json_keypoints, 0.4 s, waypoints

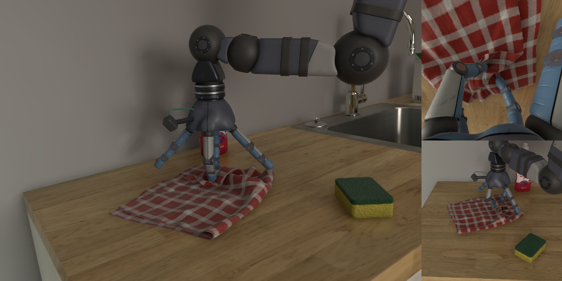R 225 -273 25, 1 -2 -100, -69 -73 0, 28, tips 0 -22 147, 115 0 129, 0 22 147, -114 0 130. Base. Camera 619 301 276, -55 -80 -26, -81 58 -7
{"arm": {"points": [222.9, -270.7, 144.9, 241.2, -255.5, 24.9, 208.1, -290.2, 25.0], "thumb": [0.0, -22.2, 146.9], "index": [114.6, 0.0, 129.2], "middle": [0.0, 21.8, 146.6], "ring": [-113.5, 0.1, 130.2]}, "base": [0.0, 0.0, 0.000]}

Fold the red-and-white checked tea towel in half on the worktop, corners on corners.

{"arm": {"points": [214.7, -261.5, 181.1, 237.8, -252.4, 61.2, 205.1, -287.8, 61.9], "thumb": [0.0, -23.0, 146.9], "index": [114.2, 0.0, 129.4], "middle": [0.0, 21.7, 147.2], "ring": [-114.9, 0.1, 129.3]}, "base": [-0.1, 0.1, 0.000]}
